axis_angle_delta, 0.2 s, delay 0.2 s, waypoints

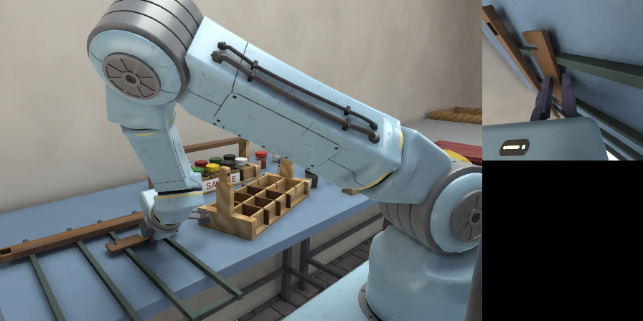R 552 168 17, 65 -3 -76, -76 4 -65, 15. Base. Camera -94 486 383, 72 -64 -26, -67 -75 0

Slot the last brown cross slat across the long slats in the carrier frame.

position: 0.4 -0.1 1.2; rotation: 0.35 0.93 0.11 1.4; gripper: 0.0
